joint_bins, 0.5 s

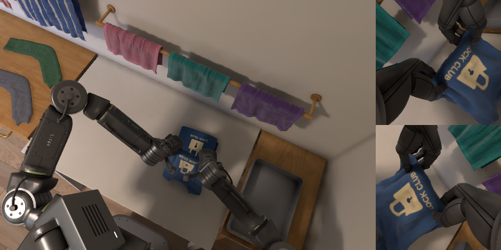R joints 80 61 -86 128 56 -63 48, 468 -156 977, 1 -2 -100, 90 44 0, 5, tips 13 35 103, 15 53 105, 3 52 105, -11 49 103, -24 47 92. L joints 111 13 -117 115 59 -62 99, 461 -46 977, 0 2 -100, -96 27 0, 1, tips 18 -37 102, 17 -53 106, 3 -49 105, -11 -45 102, -23 -46 91. Torso joints 729. Base. Camera 118 -180 1999, 41 12 -90, 44 -90 8

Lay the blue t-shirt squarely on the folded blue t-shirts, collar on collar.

126 124 127 119 126 132 125 0 128 128 128 128 128 128 128 128 128 128 128 128 128 128 128 120 130 130 122 124 127 121 0 128 128 128 128 128 128 128 128 128 128 128 128 128 128 128 127 128 128 128
